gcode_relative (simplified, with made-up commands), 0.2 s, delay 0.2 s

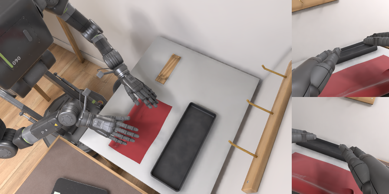R 481 -12 45, 38 40 -83, 92 -6 39, 30, tips 57 103 74, 27 143 97, 4 153 102, -18 145 97, -40 123 85. L 484 98 46, 34 -44 -83, -92 3 -39, 30, tips 56 -104 74, 27 -144 97, 4 -154 102, -17 -145 98, -39 -123 85. Base. Camera 741 -219 908, -24 38 -89, 88 48 -3

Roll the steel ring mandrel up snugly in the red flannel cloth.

T1 G91 G1 X-3.4 Y14.2 Z-10.4 A4.8 B-2.3 C1.2 S29.5
T2 G91 G1 X-5.1 Y-14.1 Z-10.3 A-5.0 B-2.2 C-1.1 S30.0
